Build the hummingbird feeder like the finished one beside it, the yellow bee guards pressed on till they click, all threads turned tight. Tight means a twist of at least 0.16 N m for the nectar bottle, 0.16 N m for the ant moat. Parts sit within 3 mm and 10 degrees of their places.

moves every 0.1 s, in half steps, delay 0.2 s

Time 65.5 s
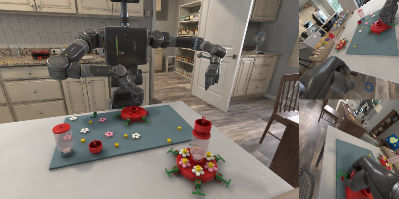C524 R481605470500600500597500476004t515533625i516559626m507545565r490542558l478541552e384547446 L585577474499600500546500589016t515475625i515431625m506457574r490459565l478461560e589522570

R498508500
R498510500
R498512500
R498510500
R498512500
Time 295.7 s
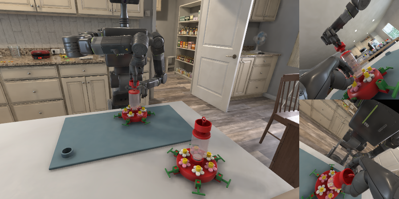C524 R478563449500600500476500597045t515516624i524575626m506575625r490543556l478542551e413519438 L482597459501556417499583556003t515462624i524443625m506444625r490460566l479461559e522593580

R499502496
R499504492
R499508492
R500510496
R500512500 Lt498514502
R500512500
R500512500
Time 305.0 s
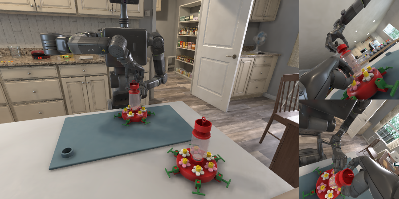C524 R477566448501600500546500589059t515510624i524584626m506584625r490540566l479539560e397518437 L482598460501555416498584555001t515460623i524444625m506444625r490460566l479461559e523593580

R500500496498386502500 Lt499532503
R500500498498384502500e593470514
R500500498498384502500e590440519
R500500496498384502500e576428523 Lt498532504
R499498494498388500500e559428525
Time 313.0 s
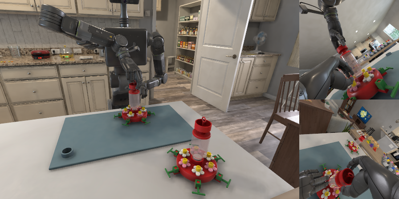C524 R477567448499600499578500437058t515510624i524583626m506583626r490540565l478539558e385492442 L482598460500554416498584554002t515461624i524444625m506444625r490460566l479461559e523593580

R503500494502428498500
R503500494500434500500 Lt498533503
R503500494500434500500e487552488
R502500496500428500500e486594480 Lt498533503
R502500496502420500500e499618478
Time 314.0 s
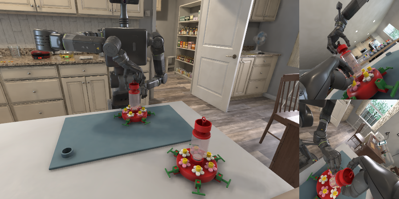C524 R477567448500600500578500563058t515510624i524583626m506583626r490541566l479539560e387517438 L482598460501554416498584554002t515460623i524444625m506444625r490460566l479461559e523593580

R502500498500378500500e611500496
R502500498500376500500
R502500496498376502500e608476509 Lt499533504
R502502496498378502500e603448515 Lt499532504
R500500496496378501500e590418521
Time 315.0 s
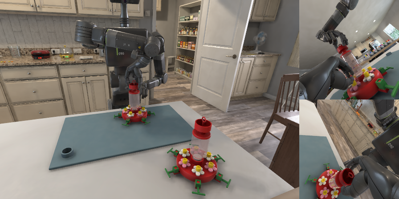C524 R478567448500600500414500550058t515510624i524583626m506583626r490541566l479539560e428505442 L482598460501554416498584554002t516460624i524444625m506444625r490460566l479461559e523593580

Lt497532504
hold
Rt500501500m500499500 Lt497531504
Rt500505500i500496500m500495500
R502500496500504500500
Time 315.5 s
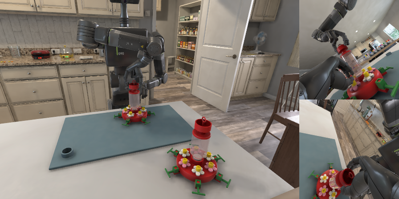C524 R478567448500600500409500542058t515510624i524583626m506583626r490541566l479539560e428505442 L482598460500554416498584554001t516460624i524444625m506444625r490460566l479461559e523593580

R502500496500506500500t500505500i500496500m500494500
R502500496500508500500t500504500i500495500m500494500
R500500498500514500500t500504500i500494499m500499499 Lt497532503
R500502498500524500500t500499500i500494499m500500499
R500504496500542500500t501507499i499496499m500494498
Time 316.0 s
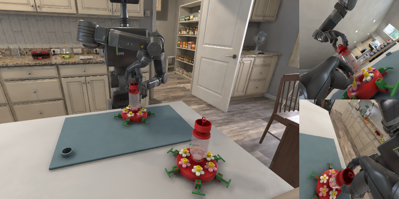C524 R478567448500600500412500547047t514515624i524577626m506578626r490541566l479539560e428505442 L482598460500554416498584554001t515460623i524444625m506444625r490460566l479461559e523593580

R500504496502562500500t502518497i498493499m500489498r500500497l500500498
R500504496502582498500t503527494i498488498m499485496
R502506496500594498500t502527494i498487498m499485496r500500497l501500497 Lt497533503
R502504498500600500500i498486498m499484496r500500497
R502504498500602500500m500484496r500500497l501501498
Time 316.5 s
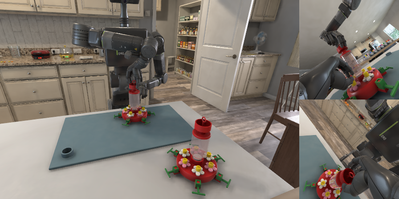C524 R478567448500600500449500586044t515518624i524576625m506577625r490540563l479539557e420509439 L482598460501554416498584554001t515460623i524444625m506444625r490460566l479461559e523593580

R502504496500604500500r500500497l500500498
R502504496500604498500t501527493r500500497l500500498
R502504496500604498500 Lt498532503
R502504496498604498500r500501497l500501498
R503504494498604500500
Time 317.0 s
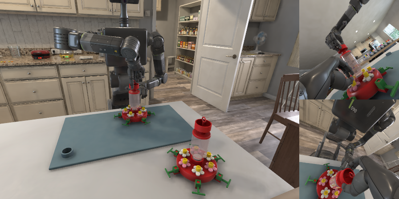C524 R477567448500600500531500595043t516518624i524576625m506576625r491540559l479540554e400512437 L482598459501554416498584554002t515460623i524444625m506444625r490460566l479461559e523593580

R503504494500604500500 Lt498531504
R503506494500604500500r499501499l500501498 Lt498530504
R503504494498604500500 Lt498529504
R503504494496602500500
R501506492490592499500t499526493r500502499 Lt499528504
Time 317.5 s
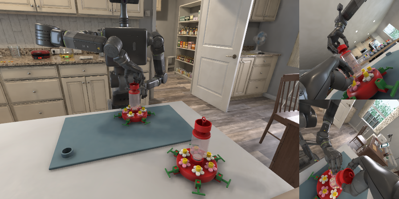C524 R478567448499600500593500537043t516518624i524576626m506576625r490542556l478541551e381506441 L482598459501554416498584554002t515460622i524444625m506444625r490460566l479461559e523593580

R499506492488588501500
R499506494494596501500 Lt499527505
R501504494504614499500 Lt499526505
R501504492506618497500
R501506492502614498500
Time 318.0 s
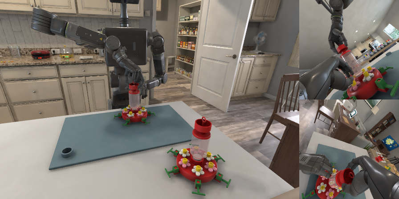C524 R478567448499600499591501458043t515518624i524575625m506576625r490543556l478541551e382496442 L482598460501554416498584554000t516459623i524444625m506444625r490460566l479461559e523593580

R501506494498608502500 Lt498527504
R501504494498604502500 Lt498528504
R499504494498604502500
R499506494500604502500 Lt498529504
R497504496500604504500m500487497
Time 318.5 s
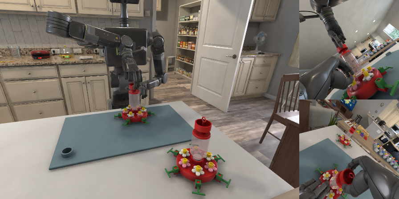C524 R478567448501600500523500403043t513516624i524574625m506575625r490543556l478541551e403498439 L482598460501554416498584554000t516459623i524444625m506444625r490460566l479461559e523593580

R497504496500604504500 Lt497529504
R498506498500604504500t503529494 Lt497530504
R498504498502598502500
R498504498502582502500 Lt497531503
R498506498502558502500
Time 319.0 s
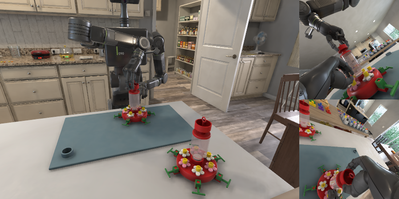C524 R478567448501600500441500419043t513517624i524574625m506576625r490543556l478541551e422505440 L482598460500554416498584554001t516459624i524444625m506444625r490460566l479461559e523593580

R498506500500532502500 Lt497531503
Rt505528493m499486496
Lt496531504
hold
Rt503524495i499490498m500488497e504488502
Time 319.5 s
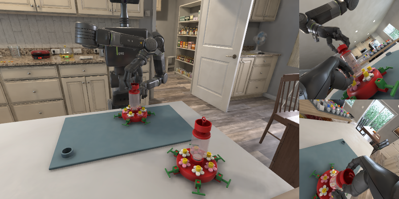C524 R478567448500600499421500439043t514517624i524574626m506576625r490543556l478541551e426507441 L482598460501554416498584554001t515460623i524444625m506444625r490460566l479461559e523593580

R500504498t500510498i500496499m500495499
R500502496t499500500i500500501m500501500e501482504
R499500496502496502500t499499500i500501500e503480504 Lt497531503
R499498496502494502500t499498500i500501500m500501500e500476504
R498496498502488500500t500498500i500502500m500502500e499470506 Lt497532503
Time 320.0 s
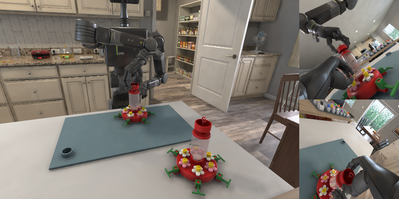C524 R478567448500600500421500438047t514515624i524576626m506577625r490543556l478541551e426503441 L482598460500554416498584554001t515460623i524444625m506444625r490460566l479461559e523593580

R500496498500478500500t500496500i500505500m500504500
R500496498500448500500t500495500i500507500m500506500r500499502l501498503
R500498498500414500500t501497500m500504500r500498506l500498505e456472495
R498500498500390500500i500502500r500498504l500499504 Lt497531504
R498500498500384500500m501500500r500498506l500500502
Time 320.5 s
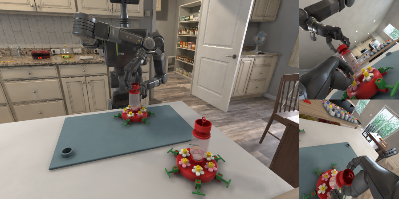C524 R478567448500600500446500416058t514510624i524583626m506583625r490542558l479540553e422497442 L482598459500554416498584554001t515460623i524444625m506444625r490460566l479461559e523593580

R498500498500382500500r500499505l500501503e402484492 Lt497530504
R500498498500384500500
R500498498500382500500r500500502e381500499
R500500498500384500500l500500501 Lt497530504
R499500496500390500500e394508511
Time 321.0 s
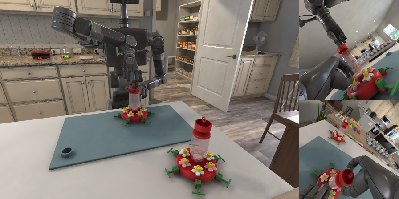C524 R478567448500600500540500408059t515510624i524583626m507583625r490540565l478540558e399494440 L482598460500554416498584554001t515460623i524444625m506444625r490460566l479461559e523593580

R499500496502396500500
R501500494502406500500l501499502
R503500494502418498500e464496512
R503500494502428498500l501499501
R503498494500430498500
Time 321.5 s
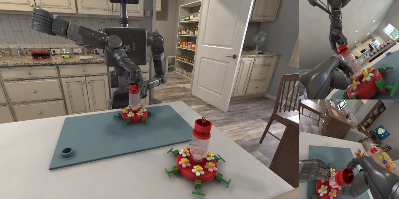C524 R477567448499600500595501468059t515510624i524583626m507583625r490540566l479539560e381495443 L482598460501554416498584554001t515460623i524444625m506444625r490460566l479461559e523593580

R504500497500430498500e489550491
R504500497500428498500e494588483 Lt498531503
R502502498500424500500e500606482
R500502498500412500500e524598483
R500502498500398502500 Lt498531504
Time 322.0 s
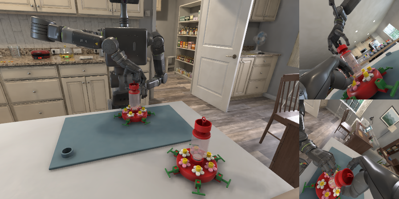C524 R478566448500600500596500527059t515510624i524583626m507583625r490540566l479539560e379508441 L482598460501554416498584554001t515460623i524444625m506444625r490460566l479461559e523593580

R502500498500386500500
R504500499500382500500 Lt498531504
R502500498500382500500e606512489
R502500496500382500500e609490495
R502500496500382500500
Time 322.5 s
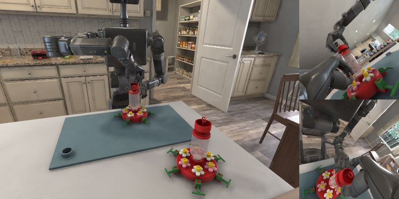C524 R478567448501600500538500593059t515510624i524583626m507583625r490540566l479539560e397520437 L482598460501554416498584554001t515460623i524444625m506444625r490460566l479461559e523593580

R502500496498382502500e608480507
R500502498498382502500e595458514
R500500496496384501500e586432519
R500498496498400502500e564438520
R500500496498424502500e548458516
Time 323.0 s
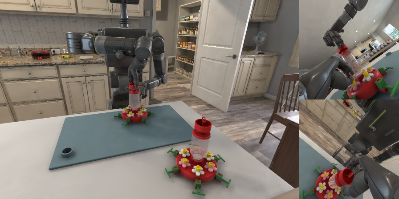C524 R478567448501600501444500583059t515510624i524583626m507583625r490540566l479539560e421512439 L482598459500554416498584554002t515460623i524444625m506444625r490460566l479461559e523593580

R499500496500456500500
R499500496500480500500e509486505
Lt497530504
R500500498
hold
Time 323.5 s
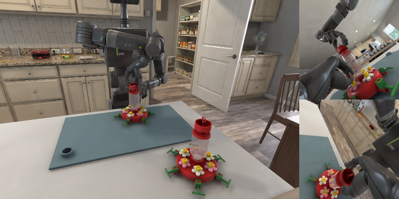C524 R478566448500600500418500557059t515510624i524583626m507583625r490540566l479539560e427506441 L482598460500554416498584554002t515460623i524444625m506444625r490460566l479461559e523593580

hold
Rt500502500i500499500m500498500 Lt497531503
R500502496500502500500t500505500i500496500m500495500
R500502496500504500500t500505500i500496500m500495500
R500502498500506500500t500505500i500495500m500495500 Lt497532503
R500502498500508500500t500504500i500494500m499500500
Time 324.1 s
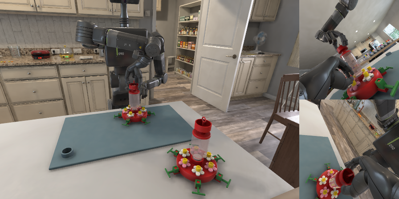C524 R478567448500600500419500558052t515513624i524580626m507580625r490540566l479539560e427506441 L482598460500554416498584554001t515460623i524444625m506444625r490460566l479461559e523593580

R500502498500516500500t500504500i500494500
R500502496500526500500t500502500i499498499m500498499
R500502496500544500500t501512498i499493498m500492498r500500498l500500498 Lt497531504
R500502496500564500500t503523495i498488497m500488497r500500497
R500502498500582498500t503527494i498486498m500487497r500500497l501500497 Lt497530504
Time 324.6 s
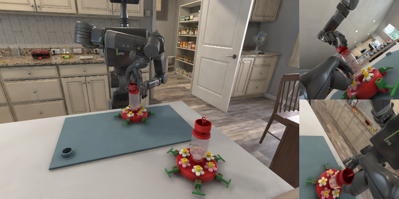C524 R478567448500600500430500572046t514517624i524577625m506578625r490540565l479539559e425507440 L482598459501554416498584554001t515460623i524444625m506444625r490460566l479461559e523593580

R500504498500594498500i498486498r500500497
R500506498500602498500t503526494i498484498m500486497r500500497l501500497
R500506496502604500500r500500497 Lt497529504
R500504496502604500500i498485497r500500497l500500498
R500504496500602500500t503527493r500501497l500500498
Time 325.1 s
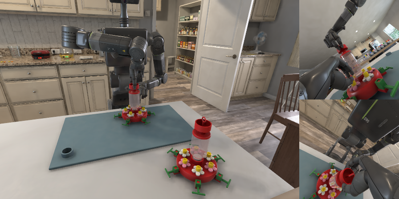C524 R478567448500600500501500600044t515518624i524576626m506576625r491540560l479539555e408511437 L482598460501554416498584554001t515460623i524444625m506444625r490460566l479461559e523593580

R500506496498602500500
R500506496500602500500l500501498 Lt498529504
R500504496500604500500r499501499
R500504496498604500500
R502506496498604500500
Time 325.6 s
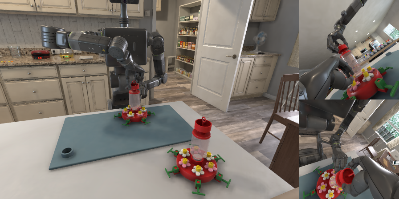C524 R478567448499600500576500565044t515518624i524576625m506576625r490541557l479540552e387509439 L482598460501554416498584554001t515460623i524444625m506444625r490460566l479461559e523593580

R500506496496600498500r500501499l500501499
R499506494490588499500 Lt498530504
R497506494486584500500
R499506496494596503500
R502504496506618499500
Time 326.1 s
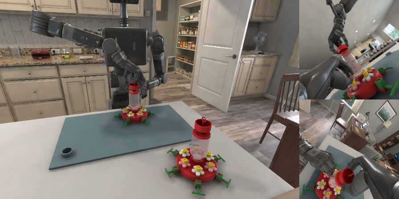C524 R478567448499600496600500491044t517518624i524576625m506576625r490542556l478541551e381494443 L482598460501554416498584554001t515460623i524444625m506444625r490460566l479461559e523593580

R502504496509622495500
R502504496503602494500
R502506496498576500500 Lt498531503
R502504496498560502500
R502504496500552502500
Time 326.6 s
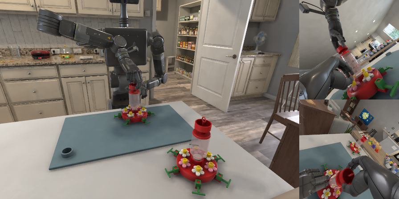C524 R478568448501600500560500420044t515517624i524576625m506576625r490542556l478541551e392496440 L482598460501554416498584554001t515460623i524444625m506444625r490460566l479461559e523593580

R500504496500548502500 Lt498531504
R500506496500546502500
R500504496500548502500 Lt498530504
R500504496500548502500
R502504496500546504500 Lt498529504
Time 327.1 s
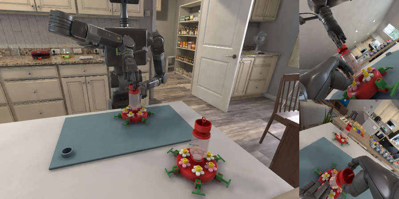C524 R478568448501600500522500402044t515517624i524576625m506576625r490542556l478541551e403497439 L482598459501554416498584554001t515460623i524444625m506444625r490460566l479461559e523593580

R502504496500546504500
R500504496500548502500 Lt499528504
R500504496500548502500
R499504496500548502500
R499504496500546502500t508528494i498487498r500501499l500501500 Lt498527504
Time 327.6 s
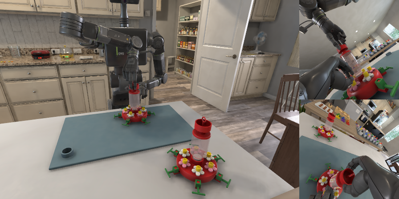C524 R478568448501600500483500401044t511517624i525575625m507576625r490542556l478541551e414499440 L482598459501554416498584554001t515460623i524444625m506444625r490460566l479461559e523593580

R498504498500536502500
R498504498500526502500t511528494
R500500496500498500500 L500500498500500500500t498526504
hold
Rt512528493
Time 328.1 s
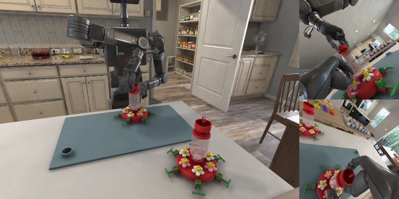C524 R478568448501600500461500408044t511517624i525575625m507576625r490543556l478542551e419501440 L482598459500554416498584554002t516461623i524444625m506444625r490460566l479461559e523593580

Lt499521503
Lt499519503
Rt509525495i498489498m499489497
Rt504510499i499495499m499495499e504492502 L498500500t499518503
R500498496t500499500i500501500m501500500e503482504 L500490500t499517503
R500496498t500499500m500501500e505476507 L500480500t499516503
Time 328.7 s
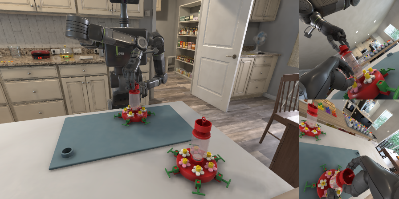C524 R478567448501600500465500406044t512516624i525575625m506576625r490543556l478542551e418500440 L482597459501554416498584554006t515465625i524445625m506444625r490460566l479461559e523593580

R500490498t501499500i500502500m500502500e503476506 L500478500t499512502
R500474500t501499500i500503500m500503500e497474506 L500476500t499506500
R500458498t501496500i500505500m500505500r500500501e495470507 L500474498
R494444497500496500500t502491500i500509500m500509500r500499502l500500503e481468506 L515472494t501488498
R487438494500490500500t502493500i499508500m500507500r500498506l501498505e468476502 L534472486t501485498
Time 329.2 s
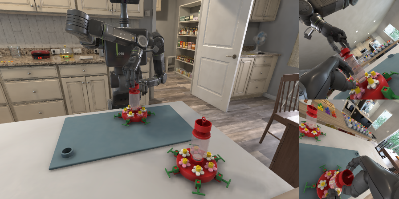C524 R478563447501600500464500407052t512512624i525579625m506580625r490543556l478542551e418494441 L482591459501555416498584554020t514478627i524444625m506444625r490460566l479461559e521593581

R467448486500474500500t502497500r500499504l501498506e432484496 L561468479t501487498
R448464478502458502500r500497504l500499503 L580462474
R431478469500444502500t501501500r500498503l500500502 L596452476
R422486466500436500500r500499503l500500502 L603446480
R416490465500432500500r500500502 L605444495
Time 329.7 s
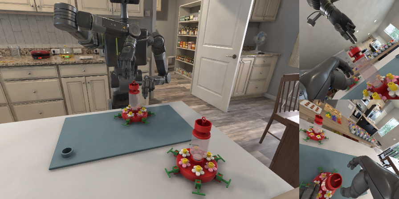C524 R469552444500600500489500401065t515507624i524587625m506587625r490539562l478540557e399490441 L497583455500554416498584554005t515463625i524444625m506444625r490460566l479461559e534591576

R413492467500432500500r500500502 L605444511
R413494467500432502500r500501502l500499501e331536560 L603446533e598422538
R415496467500434502500l501499501e344542573 L595450550e583412561
R417498468500434502500e361542582 L586458557
R423500468500438500500 L572472553
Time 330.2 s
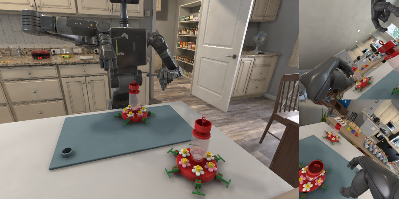C524 R449551436500600500544501410065t515507624i524587625m506587625r490540566l478539559e359498452 L522570459500554416498584554004t515463625i524444625m506444625r490460566l479461559e559575581

R435504472498448500500 L550494536
R447510475498460500500 L528516520
R468518484500476500500 L511520505
R483524488 L506512501
R497522496
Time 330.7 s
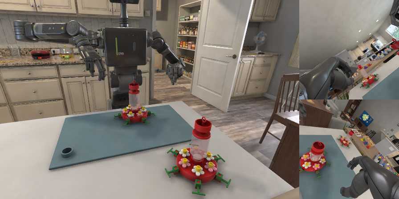C524 R434552430500600500575500433065t515507624i524587625m506587625r490540566l479539560e340507467 L533568467500554416498584554004t515463625i524444625m506444625r490460566l479461559e559567594

hold
hold
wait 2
L500500498
hold
R502498498 L503502494
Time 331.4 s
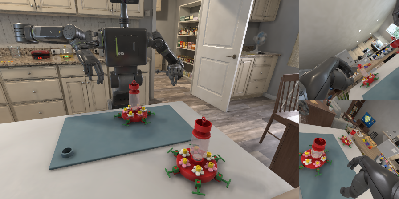C524 R434555430500600500575500434065t515507624i524587625m506587625r490540566l479539560e340508467 L533569467501554416498584554004t515463625i524444625m506444625r490460566l479461559e558567594

hold
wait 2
Lt500503500i500496500m500497500
Lt500508500i500491500m500491500
Lt500513500i500486500m500486500
Lt500515500i500485500m500486500
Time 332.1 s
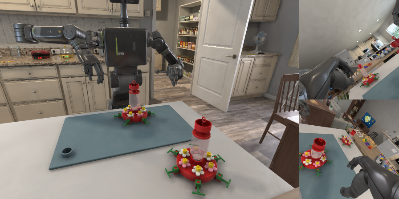C524 R434555430500600500575500434065t515507624i524587625m506587625r490540566l479539560e340508467 L533569467501554416498584554008t515465625i524442625m506442625r490460566l479461559e558568594

hold
hold
hold
hold
hold
